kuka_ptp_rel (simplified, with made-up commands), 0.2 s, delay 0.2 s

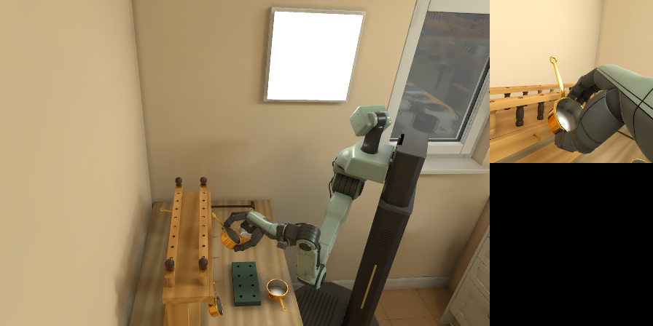R joints -86 46 114 -80 -99 52, 359 518 300, 67 34 -66, 74 -40 54, 61, tips 20 16 149, 31 96 150, 8 97 150, -13 51 67. Torso joints 385. Base. Camera -58 1352 1147, 36 -78 -51, -89 -45 5

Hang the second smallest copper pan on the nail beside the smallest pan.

PTP_REL {A1 -2.83, A2 -7.09, A3 -2.03, A4 -4.19, A5 1.74, A6 11.20}
GRIP(46.0)
